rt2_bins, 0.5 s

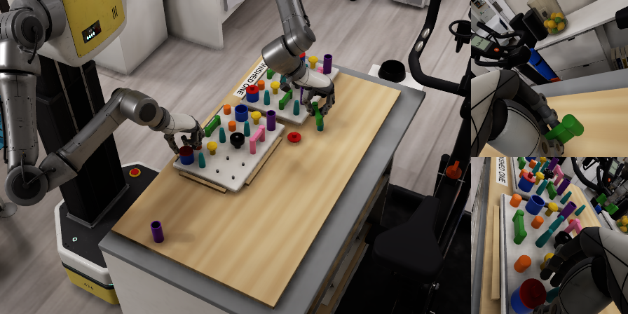R 441 -92 922, 0 0 -100, 56 83 0, 33, tips 14 26 135, 26 75 136, 7 75 136, -11 44 68. L 733 173 961, 2 1 -100, -83 -56 -2, 7, tips 16 -35 134, 25 -59 135, 7 -58 135, -11 -46 60. Base. Camera 1244 -1077 2190, -37 58 -72, 87 50 -5

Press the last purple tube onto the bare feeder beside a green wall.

0 162 57 134 129 128 114 133 128 125 127 128 132 128 128 132 128 128 128 128 66 53 129 129 124 69 255 127 128 128 128 128 128 128 128 128 128 128 128 128 128 128
